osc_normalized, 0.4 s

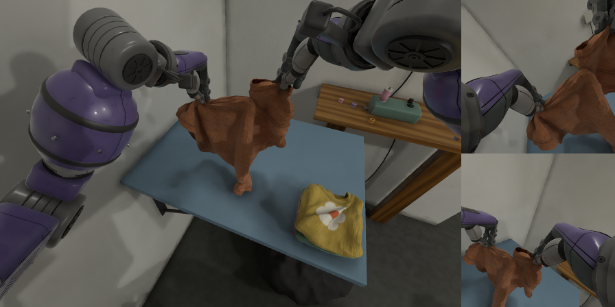R 494 -36 366, 27 30 -91, 95 8 31, 0, tips 14 42 125, 21 50 126, 4 49 126, -12 47 122. L 536 127 294, 30 -10 -95, -93 19 -31, 0, tips 13 -40 124, 22 -51 126, 4 -50 126, -13 -47 122. Base. Head 8 48. Camera 148 10 545, 67 9 -74, 14 -99 0

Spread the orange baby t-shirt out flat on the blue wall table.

[0.000, 0.000, 0.000, 0.000, 0.000, 0.000, 0.99, 0.000, 0.000, 0.000, 0.000, 0.000, 0.000, 0.000, 0.000, 0.000, 0.000, 0.000, 0.000, 0.000, 0.000, 0.000, 0.000, 0.000, 0.000, 1.00, 0.000, 0.000, 0.000, 0.000, 0.000, 0.000, 0.000, 0.000, 0.000, 0.000, 0.000, 0.000, -0.079, -0.012, 0.001, 0.000, 0.000]
